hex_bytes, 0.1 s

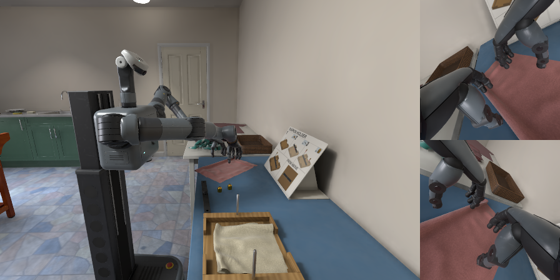R 137 431 1205, -4 100 2, 49 0 87, 64, tips 17 6 124, 27 87 125, 6 87 124, -16 87 121. L 56 431 1291, 2 100 -4, -92 0 -40, 64, tips 17 -6 124, 27 -87 125, 6 -87 124, -16 -87 121. Base. Camera 502, 0 25 97, 100 0 0

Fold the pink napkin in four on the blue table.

8057DD7D57FE80284759A7FC8218037FD7DB7F98007D58028017DA7FF8167D77DC7FD8018465A87FF7E18007F682A80280082380580381D802800800800
